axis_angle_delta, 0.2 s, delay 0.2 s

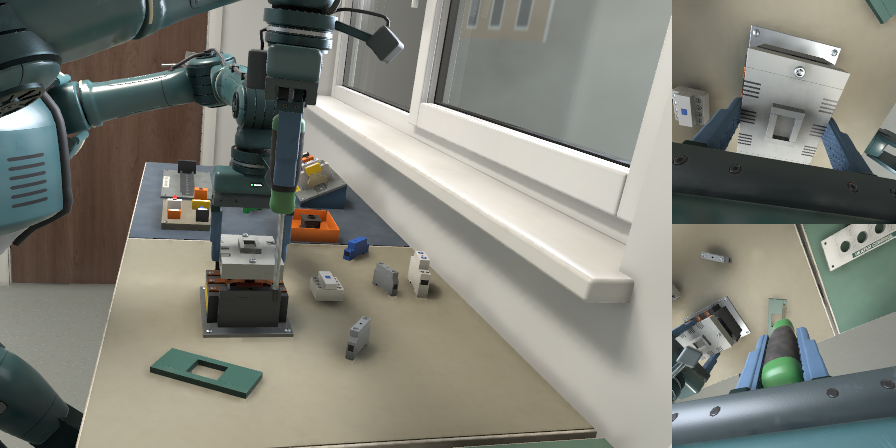R 436 -261 271, 0 1 -100, -14 -99 -1, 29. L 417 -39 96, 1 0 -100, -100 -8 -1, 84. Base. Camera 377 -850 402, 19 94 -29, 98 -16 12

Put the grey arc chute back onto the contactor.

right position: 0.0 0.0 0.0; gripper: 0.0
left position: 0.0 0.0 -0.9; rotation: 0.00 0.00 1.00 0.5; gripper: 7.4
